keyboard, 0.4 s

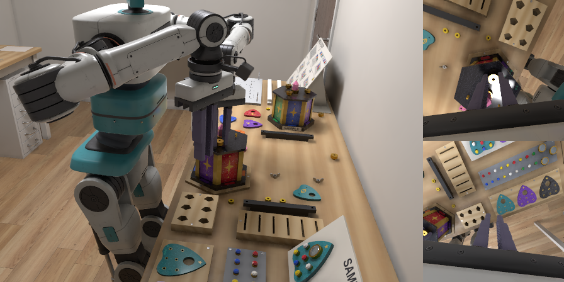R -3 396 713, 0 100 0, -62 0 -79, 16. L 43 524 1017, 0 100 0, -94 0 -35, 24. Base. Camera 683, 2 46 89, 100 -4 0

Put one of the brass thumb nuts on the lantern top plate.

L> a1 q11 z15
